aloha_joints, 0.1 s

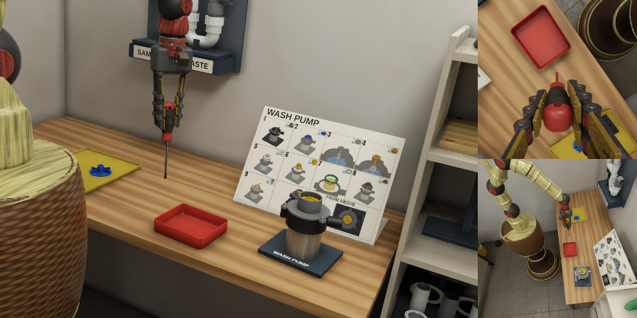R joints 17 -2 36 106 -1 40 -67, 462 -137 278, -1 -1 -100, -77 64 0, 30. Torso joints 309. Base. Camera -635 -738 666, 88 32 -36, 38 -92 11
[0.302, -0.032, 0.626, 1.846, -0.018, 0.704, -1.163, 0.23, 0.309, 0.000, 0.000, 0.000]

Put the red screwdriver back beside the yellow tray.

[0.165, -0.043, 0.642, 1.872, -0.004, 0.672, -0.888, 0.16, 0.309, 0.000, 0.000, 0.000]
